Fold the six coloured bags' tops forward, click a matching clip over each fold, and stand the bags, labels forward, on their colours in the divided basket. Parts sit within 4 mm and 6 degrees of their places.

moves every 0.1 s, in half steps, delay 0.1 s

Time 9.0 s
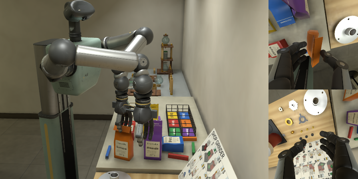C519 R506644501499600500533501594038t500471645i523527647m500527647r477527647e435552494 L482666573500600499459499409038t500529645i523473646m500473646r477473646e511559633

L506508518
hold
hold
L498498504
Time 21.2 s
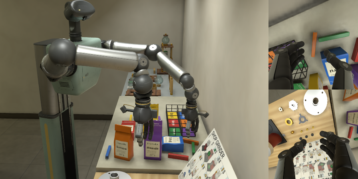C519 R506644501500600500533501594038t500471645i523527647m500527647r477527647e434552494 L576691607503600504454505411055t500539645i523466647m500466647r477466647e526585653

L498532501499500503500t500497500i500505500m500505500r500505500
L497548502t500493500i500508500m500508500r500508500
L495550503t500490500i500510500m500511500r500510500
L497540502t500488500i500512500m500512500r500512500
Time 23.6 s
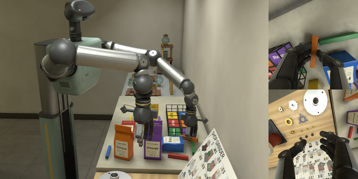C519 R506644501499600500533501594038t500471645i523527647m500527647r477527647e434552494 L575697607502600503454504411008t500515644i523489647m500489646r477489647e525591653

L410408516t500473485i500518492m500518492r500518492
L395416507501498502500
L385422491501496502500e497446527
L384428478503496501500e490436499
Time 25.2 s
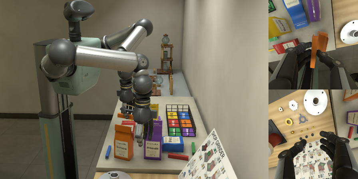C519 R505644501500600500533500594038t500471645i523527647m500527647r477527647e435553494 L487652580503600506460507409009t500515644i523489646m500489646r477489646e510549639

L501498502
hold
L497498499
L491500489
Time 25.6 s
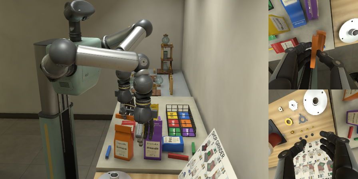C519 R506644501499600500533501594038t500471645i523527647m500527647r477527647e435552494 L486652580503600506460507409009t500515644i523489646m500489646r477489646e510549638

L485504479
L484510472497500499500
L486512473
L489514481
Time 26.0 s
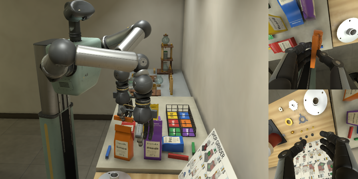C519 R505644501500600500533501594038t500471645i523527647m500527647r477527647e435552494 L484653575503600506460506409009t500515644i523489646m500489646r477489646e508550634

L493514492
L497514499
L498516501
L499518503
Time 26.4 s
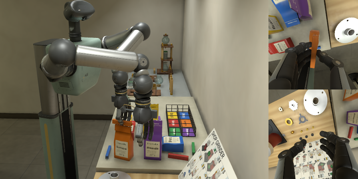C519 R506644501499600500533501594038t500471645i523527647m500527647r477527647e435552494 L482657572503600505460506409009t500515644i523489646m500489646r477489646e507553630

L499520503
L499526503
L500534504t500471483
L500536504t500468481i500518492m500518492r500518492
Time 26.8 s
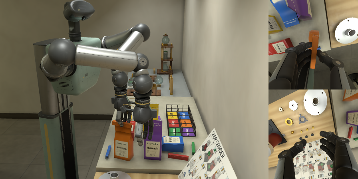C519 R505643501500600499533501594038t500471645i523527647m500527647r477527647e435552494 L482659572503600505460506409008t500516644i523490646m500490646r477490646e507554630

L501520502t500467480i500520491m500520491r500519491
Lt500467480r500520491
Lt500466479i500521490m500521490r500520490
hold
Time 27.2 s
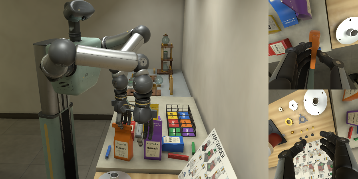C519 R505644501500600500533501594038t500471645i523527647m500527647r477527647e435553494 L482662572503600505460506409008t500515643i523490646m500490646r477490646e507556629

hold
L502516503
L502520503
hold
L502520503
hold
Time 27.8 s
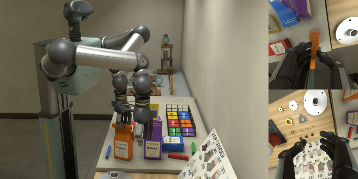C519 R505643501500600500533501594038t500471645i523527647m500527647r477527647e435553494 L482662572503600505460505409008t500515643i523490646m500490646r477490646e507556629

hold
L502524503
L502526503
L502528503
hold
hold
L502530503
L502534503
hold
L502534503
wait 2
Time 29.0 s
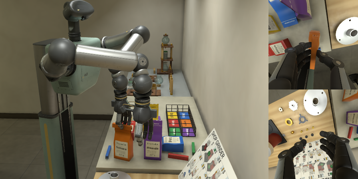C519 R505643501500600499533501594038t500471645i523527647m500527647r477527647e435553494 L482663572503600505460505409008t500515642i523489646m500489646r477489645e507557628

L500522504
L500508504
L502500503
L500492504
L499492505
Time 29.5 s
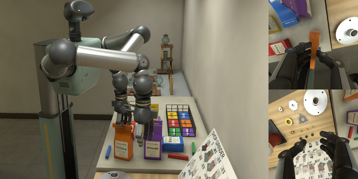C519 R506644501499600500533501594038t500471645i523527647m500527647r477527647e435553494 L483662572503600505460506409008t500515643i523489646m500489646r477489646e507556629

hold
L498498504
hold
L499498503
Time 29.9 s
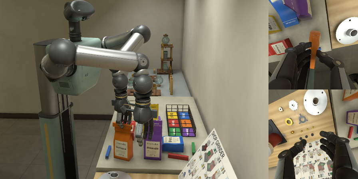C519 R506643501500600500533501594038t500471645i523527647m500527647r477527647e435552494 L482661572503600505460506409008t500515643i523489646m500489646r477489646e507556629

L499494503
L499490503
L499488503
L498488504
